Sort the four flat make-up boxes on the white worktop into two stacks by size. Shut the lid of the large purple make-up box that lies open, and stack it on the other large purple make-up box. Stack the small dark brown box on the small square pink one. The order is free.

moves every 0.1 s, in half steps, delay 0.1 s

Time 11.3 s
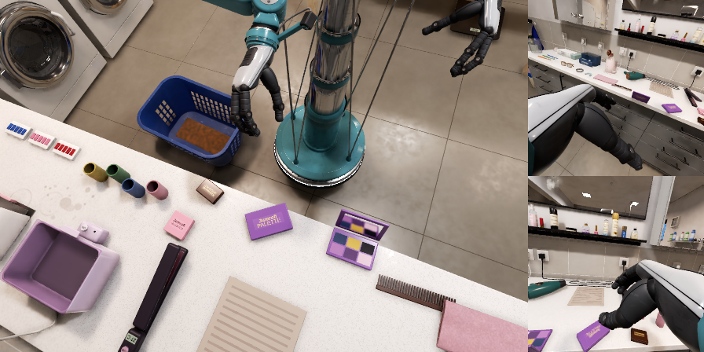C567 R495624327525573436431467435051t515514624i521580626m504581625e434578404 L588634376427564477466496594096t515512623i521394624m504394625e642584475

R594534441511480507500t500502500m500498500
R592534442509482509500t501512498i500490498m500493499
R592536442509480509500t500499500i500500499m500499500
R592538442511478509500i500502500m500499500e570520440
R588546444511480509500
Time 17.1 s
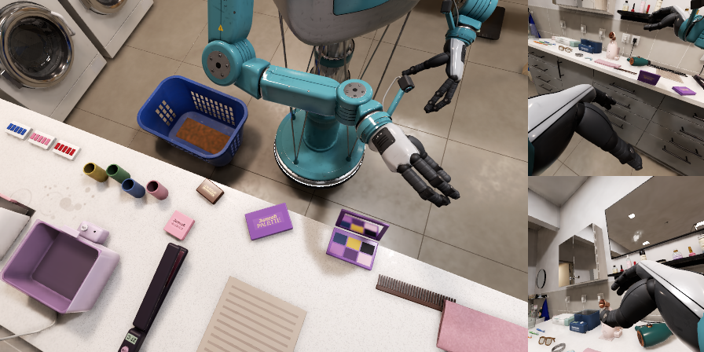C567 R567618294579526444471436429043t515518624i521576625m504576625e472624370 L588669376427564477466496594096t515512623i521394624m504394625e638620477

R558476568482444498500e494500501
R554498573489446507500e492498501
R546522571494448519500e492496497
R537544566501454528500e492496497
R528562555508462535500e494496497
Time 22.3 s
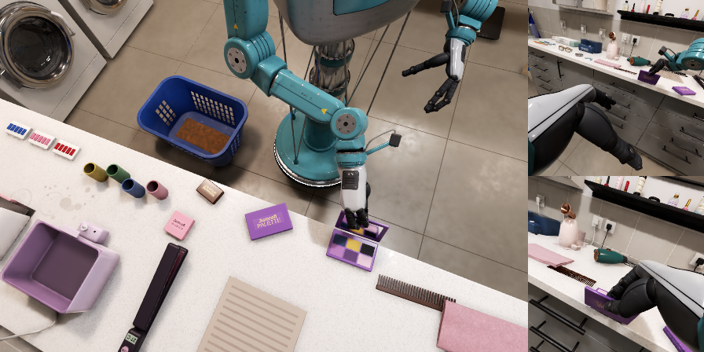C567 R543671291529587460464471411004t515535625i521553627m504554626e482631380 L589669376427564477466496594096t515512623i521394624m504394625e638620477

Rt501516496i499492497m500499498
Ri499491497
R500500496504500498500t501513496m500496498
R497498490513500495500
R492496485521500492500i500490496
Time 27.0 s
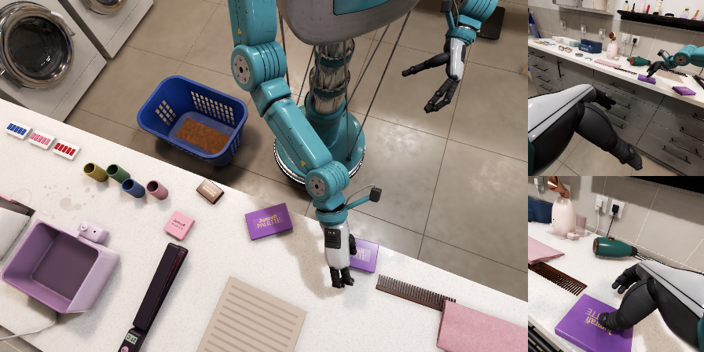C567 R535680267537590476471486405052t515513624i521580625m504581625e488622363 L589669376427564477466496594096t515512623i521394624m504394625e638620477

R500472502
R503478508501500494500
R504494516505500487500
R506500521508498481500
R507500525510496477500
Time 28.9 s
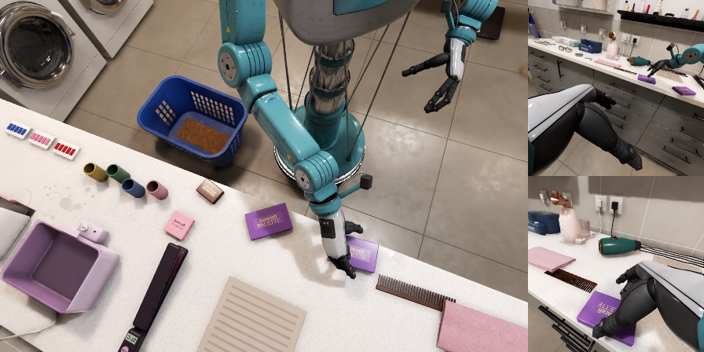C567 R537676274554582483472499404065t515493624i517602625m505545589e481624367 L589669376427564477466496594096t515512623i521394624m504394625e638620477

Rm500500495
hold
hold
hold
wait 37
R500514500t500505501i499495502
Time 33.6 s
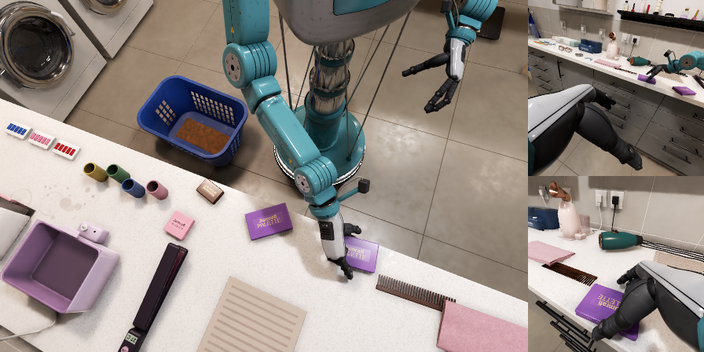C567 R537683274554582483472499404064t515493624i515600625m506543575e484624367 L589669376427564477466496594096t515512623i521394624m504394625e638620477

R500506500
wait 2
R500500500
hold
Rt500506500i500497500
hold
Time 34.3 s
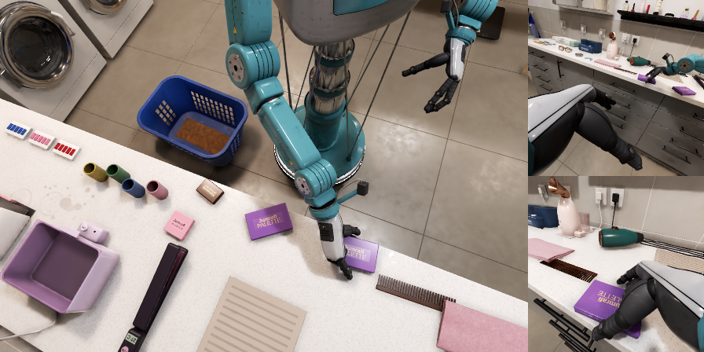C567 R538686274554582483472499404063t515493624i515600626m506543575e485624366 L589669376427564477466496594096t515512623i521394624m504394625e638620477

Rt500505500i500497500
Rt500505500i500497500
Rt500506500i500496500
hold
Rt500505500i500497499
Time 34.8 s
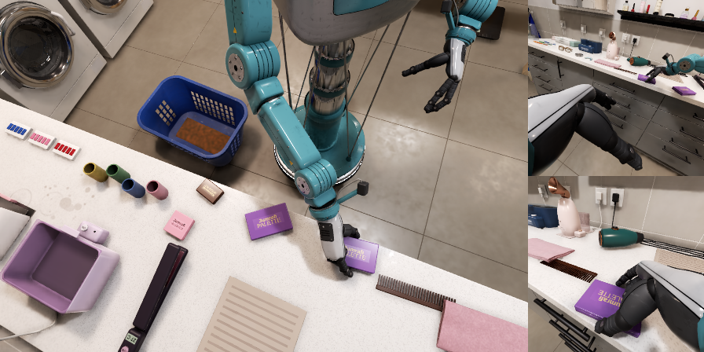C567 R538686274554582483472499404050t515503624i515593626m506543575e485624366 L589669376427564477466496594096t515512623i521394624m504394625e638620477

Rt500505500i500497499
Rt500505500i500496500
Rt500505500i500494500
Rt500501500i500497500
Rt500505500i500493500m500500499
Rt500510500i500489500m500500497
Rt501513500i501487501
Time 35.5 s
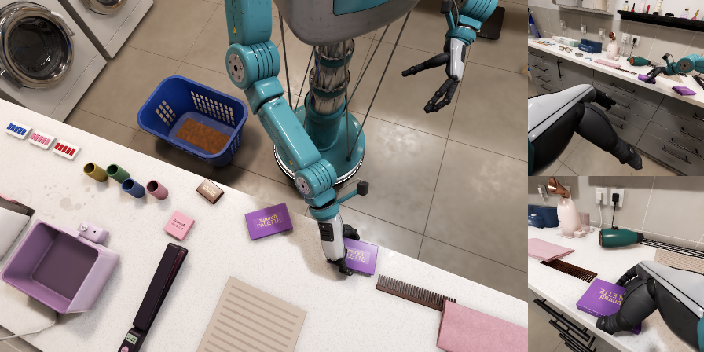C567 R538686274554582483472499404044t515507624i515588625m506543574e485624366 L589669376427564477466496594096t515512623i521394624m504394625e638620477

R498492500500498500500i501488500m500500497
R494478501500496500500t501514499i501487500m500500497
R486460504500492500500m500500497
R475442509500488500500m500500497
R457442515500484500500
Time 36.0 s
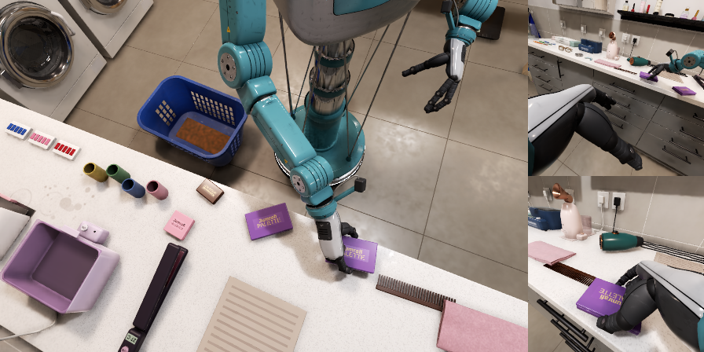C567 R536680275555583486476499403043t515508624i515588625m506543569e481624367 L589669376427564477466496594096t515512623i521394624m504394625e638620477

R434460523502476500500m500500497
R417478529502472500500e383452497
R405490534500470498500m500500497
R401496535500470498500
R397498535502472500500m500501498e412432502
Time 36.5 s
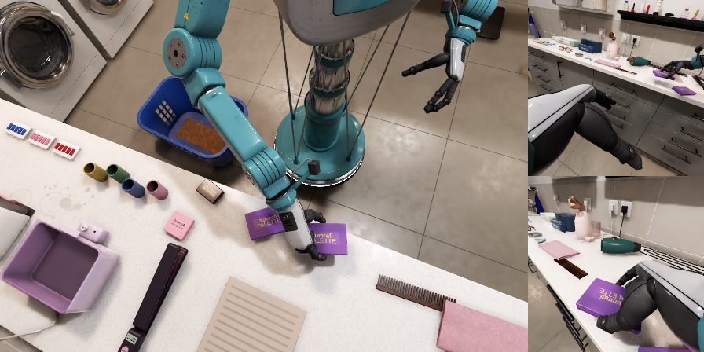C567 R516672282556583498498499400043t515508624i515588625m506544565e455615367 L589669376427564477466496594096t515512623i521394624m504394625e639620477

R397496533502474500500e433448513
R401496531500474500500e452470523
R414496527500476500500t500513500m500501499e468486524
R434496523500480498500e480496518
R453498515500486498500
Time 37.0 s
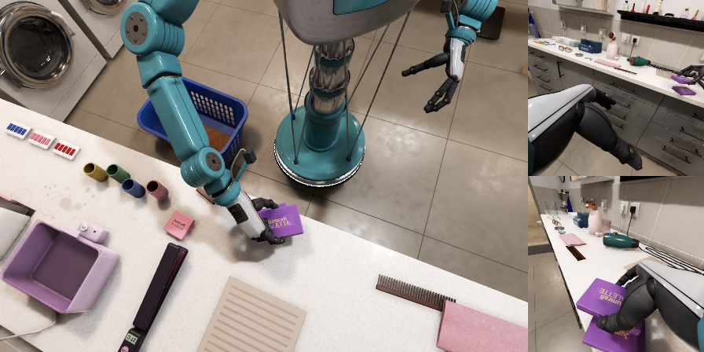C567 R492671291555583511520500402043t515508624i515587625m506545563e439604370 L588669376427564477466496594096t515512623i521394624m504394625e639620477

R473498509500492500500
R488498503
R496500500500498500500
hold
hold
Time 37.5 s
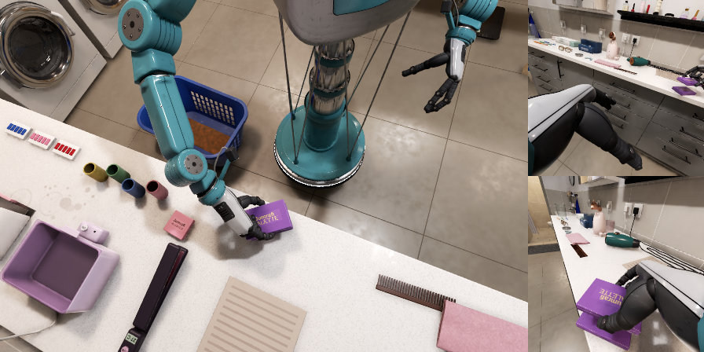C567 R487671293555582514526500403044t514508625i515587625m506545563e437604372 L589669376427564477466496594096t515512623i521394624m504394625e638620477

hold
R501514506
R503532510
R503544510
R503546508500502500500
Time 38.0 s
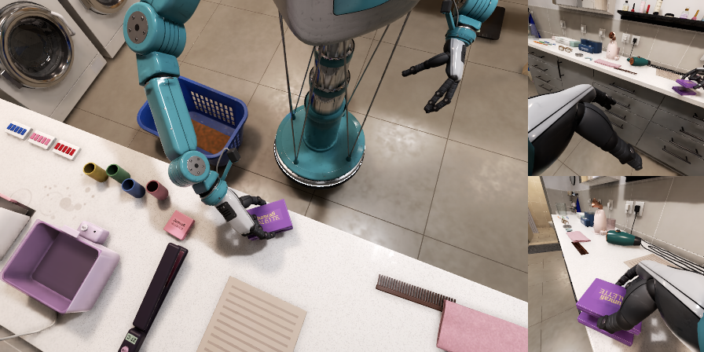C567 R487675294555582514526500403044t514508625i515587625m506545563e438606373 L589669376427564477466496594096t515512623i521394624m504394625e638620477

R500534504
R500518502
R500506500
R500502500500500502500
hold
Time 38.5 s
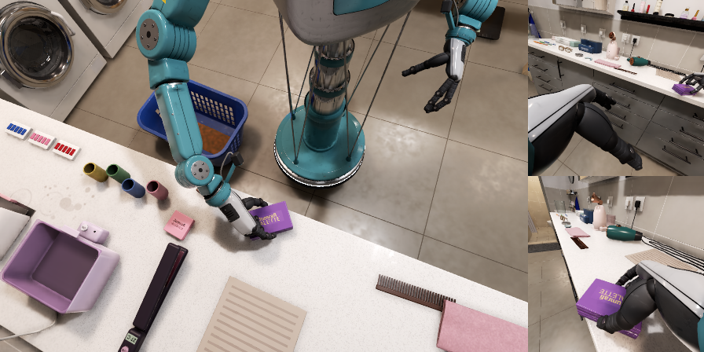C567 R488681295555582514525499403044t515508625i515587625m506545563e442610373 L589669376427564477466496594096t515512623i521394624m504394625e638620477

hold
Rt501510500i500491500
R500500500t500503500i500497500
R500496500t500499500i500501500
R500490500t500499500i500501500
R498472500t500498500i500502500
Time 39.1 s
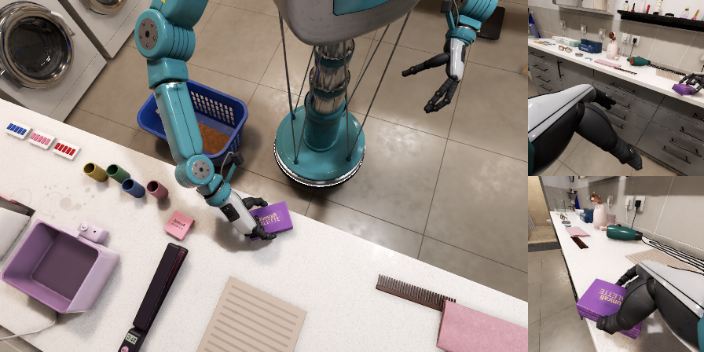C567 R488681295554583514525500403046t515506625i515589625m506545563e442610373 L589669376427564477466496594096t515512623i521394624m504394625e638620477

R498454500t500498500i500502500
R489440505500502500500t500494500i500505500m500499502
R479436512500506498500t500489500i500509500m500499505
R472454517500518500500m500498507
R470480519502530500500m500499507e453436515
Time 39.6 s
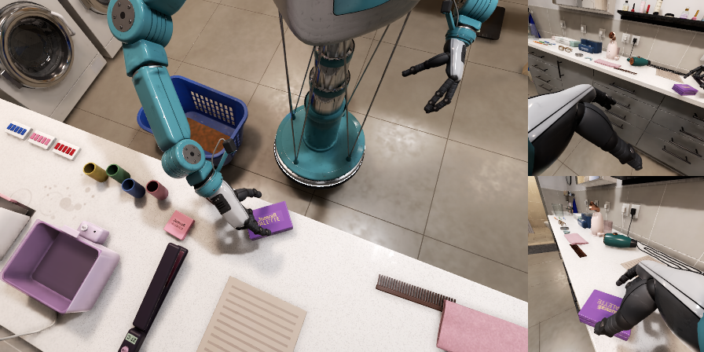C567 R484668296555583512522499402058t514498625i515597625m506544566e433601375 L589669376427564477466496594096t515512623i521394624m504394625e639620477

R472496519502528500500m500500506
R475500515500522498500t501500500
R479502512500518500500
R477504515500516500500m500500501e486470500
R481502514500516500500e488492519
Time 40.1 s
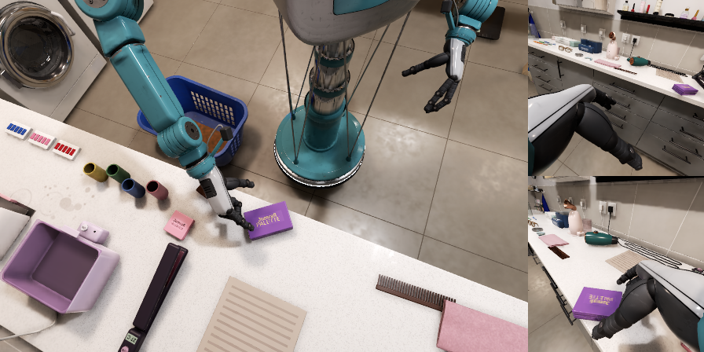C567 R478667300556583500500500400062t515495625i515599625m506544573e424587377 L588669376427564477466496594096t515512623i521394624m504394625e639620477

R482504518500518498500e491522545
R474502517500522500500e495540565
R466504520500526500500e500548574
R462504520500530500500e510558587
R454506525500534502500
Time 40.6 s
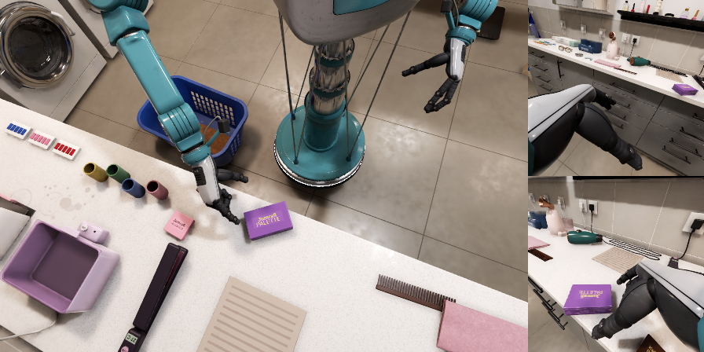C567 R471667304555583489481500402062t515495625i515599625m506544574e422592389 L589669376427564477466496594096t515512623i521394624m504394625e639620477

R453506527500538502500
R455508527500540502500
R447516532500538500500
R436524539500534500500
R436526539500528502500
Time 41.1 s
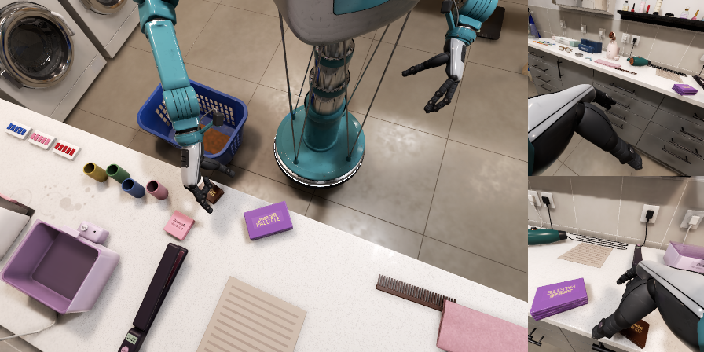C567 R457670312548583472449500414062t515495625i515599625m506544574e431608413 L589669376427564477466496594096t515512623i521394624m504394625e638620477

R449524532500524502500
R468516518500516500500
R485508508500508500500
R494502503
hold
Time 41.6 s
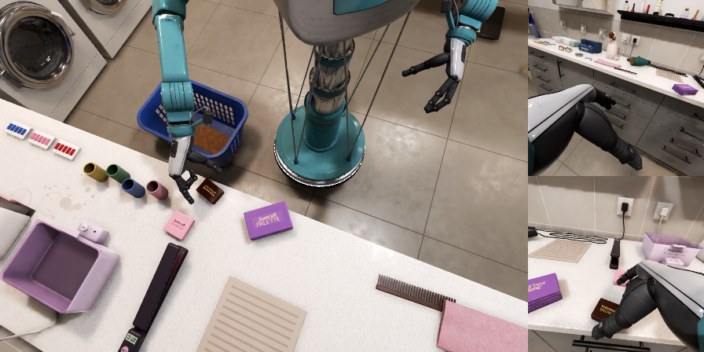C567 R447674317543583465437500423062t515495625i515599625m506544574e437613422 L589669376427564477466496594096t515512623i521394624m504394625e638620477

hold
R502518500t500502500i500497500
R502536500t500507500i500492500
R502548500i500494500
R500548500i500496501m500500499
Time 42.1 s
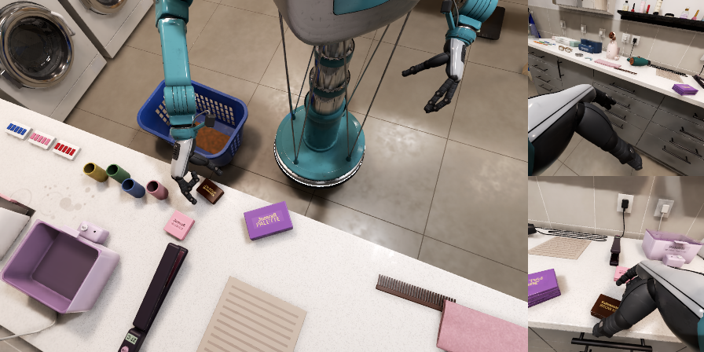C567 R447679317543583465437500423055t516499625i515593626m506544574e438614422 L589669376427564477466496594096t515512623i521394624m504394625e638620477

R500534500t499500500i500499500m500500501
R500520500t500504500i500496500
Rt500504500i500498500m500500501
Ri500497500
Rt500501500i500499500
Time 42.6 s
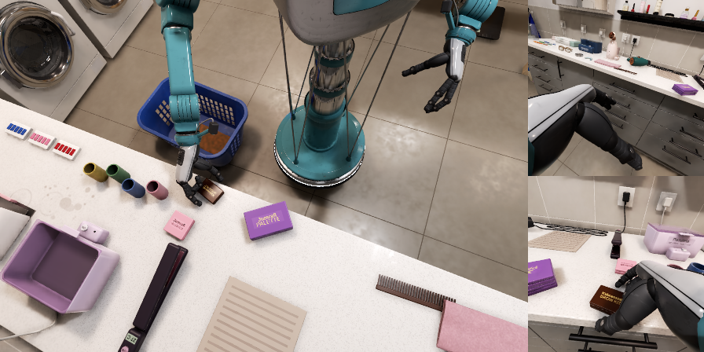C567 R447685317543583465437500423046t515505625i515589626m506544575e440617419 L588669376427564477466496594096t515512623i521394624m504394625e638620477

Rt500504500i500494500m500500498
Rt500510500i500490500m500500497
Rt500509500m500500497
Rt500511499i500489499m500500497
Rt501511499i501489499m500500497
Rt501511498i501489498m500500497
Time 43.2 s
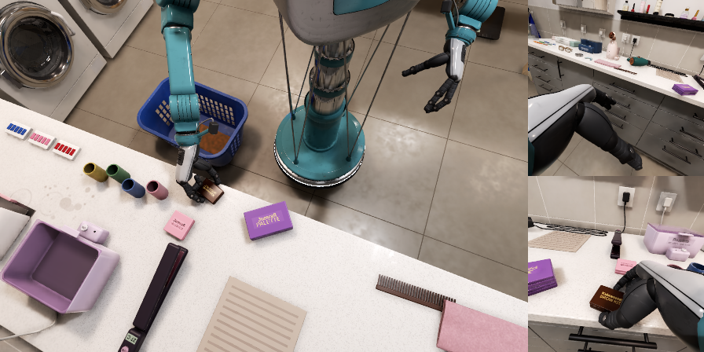C567 R447685317543583465437500423030t515515624i516576625m506544571e440617420 L589669376427564477466496594096t515512623i521394624m504394625e638620477

Rt500510499m500500497
Rt500513498i500491498m500500497
R498492496m500500497
R495478494t500514498m500500497
R493456491498498500500i501491499m500500497
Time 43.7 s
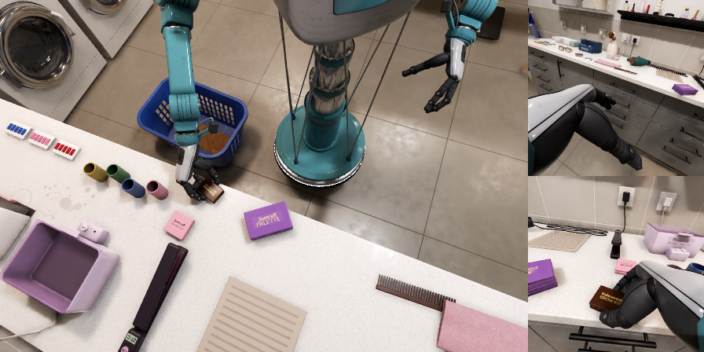C567 R447685317543583465437500423026t515517624i515572625m506544566e440617420 L589669376427564477466496594096t515512623i521394624m504394625e638620477

R489436487t501512499
R475436473500494500500t501511499m500501498
R456452448500486500500e424426432
R444474432500482500500e420408398
R444492428502484498500t501509498i501490498
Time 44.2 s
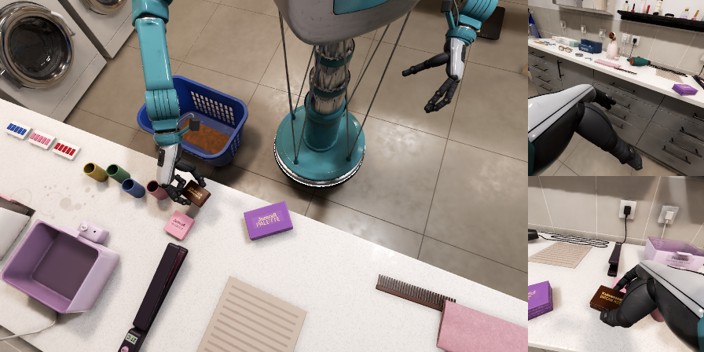C567 R440671309545583468443499418026t515518624i515573625m506545563e429606414 L589669376427564477466496594096t515512623i521394624m504394625e638620477

R451500437502488498500t501510498i501489498
R461498454500492502500
R472498469498494502500
R477502476
R476498481500498502500
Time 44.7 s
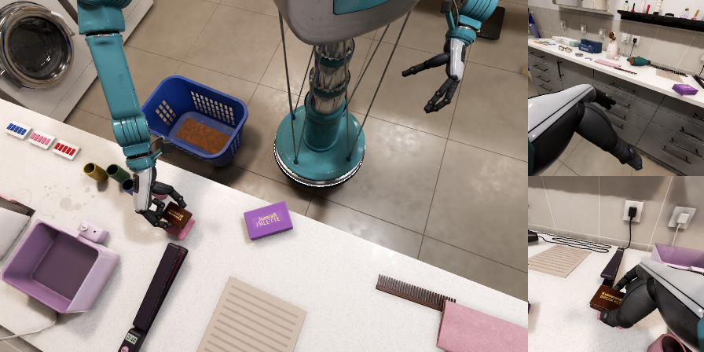C567 R431671296549583472451500413026t515518624i515573625m506545563e420584385 L589669376427564477466496594096t515512623i521394624m504394625e638620477

R483500488
R491502495502498500500
hold
hold
hold
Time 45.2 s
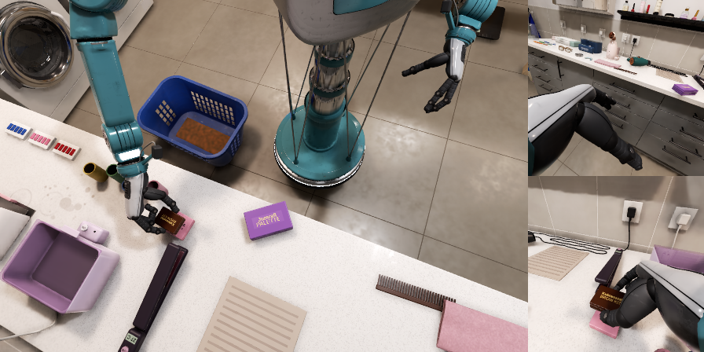C567 R427671294549583473452500413026t515518624i515573625m506545563e422581377 L588669376427564477466496594096t515512623i521394624m504394625e638620477

hold
R500502502
R502516502
R504530502
R504542502
R502546502
R502534502
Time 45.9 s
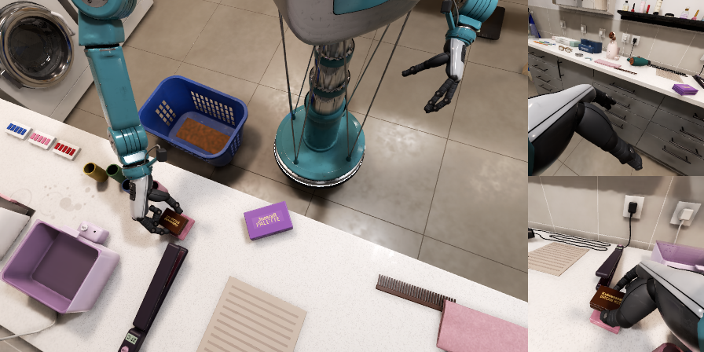C567 R428676294549583473452500413026t515518624i515573625m506545563e424586377 L589669376427564477466496594096t515512623i521394624m504394625e638620477

R502518500
R500506498
hold
hold
Rt500508499i501492499
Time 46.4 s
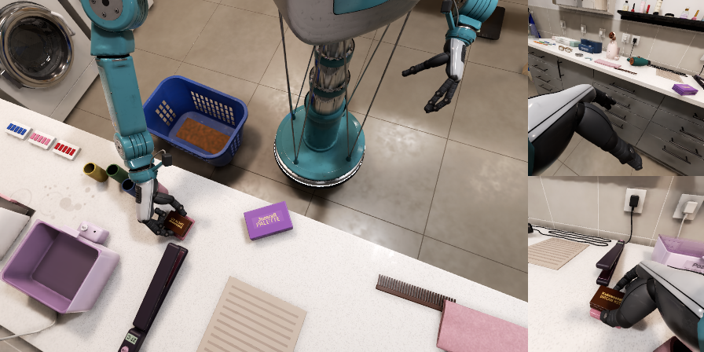C567 R428681294549583473452500413026t515518624i515573625m506545563e426590376 L589669376427564477466496594096t515512623i521394624m504394625e638620477

R500498502t500503500i500497500
R500494502t500499500i500501500
R500488500t500499500i500501500
R498474498t500498500i500502500
R498458500t500498500i500502500
R501442506t500494500i500506500m500500502
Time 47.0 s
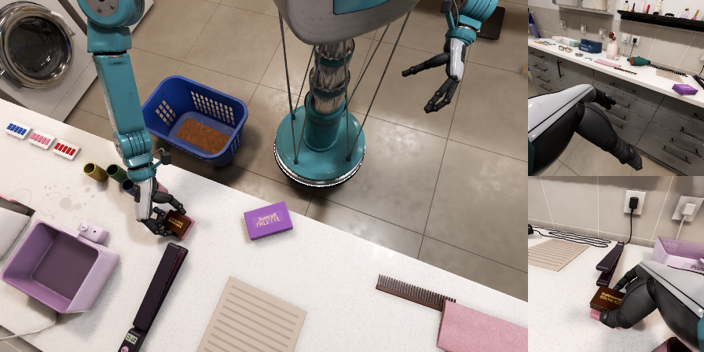C567 R428678294549583473451500413029t515516624i515575625m506545563e425588377 L588669376427564477466496594096t515512623i521394624m504394625e638620477

R503430510t500491500i500511500m500499506
R508432515m500498507e478418500
R516446520500498500500m500499507e496402466
R521458524m500500506e517396436 Le502500500
R515460527
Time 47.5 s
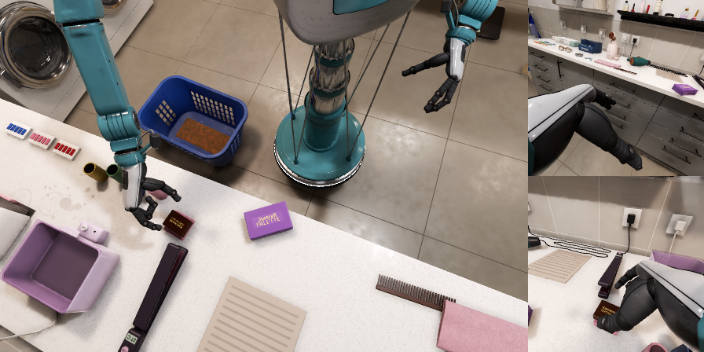C567 R430663297549583473452500412042t515507624i515586625m506543570e420569377 L588669376427564477466496594096t515512623i521394624m504394625e638620477

R520460534
R520444540m500500501
R521444544
R518454538
R511472525500500500500
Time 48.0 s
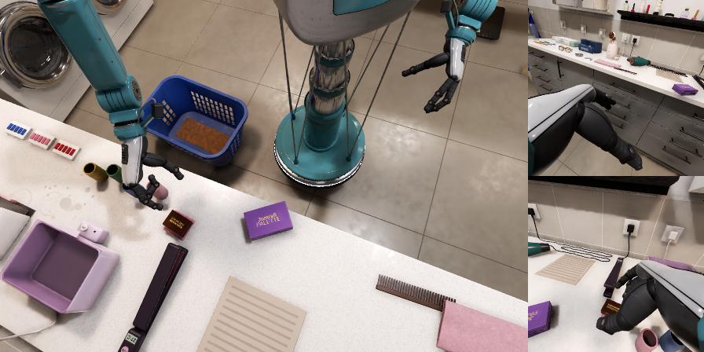C567 R435650307548583473452499412043t515506624i515586625m506543574e429545362 L589669376427564477466496594096t515512623i521394624m504394625e639620477

R505488511
hold
hold
hold
hold
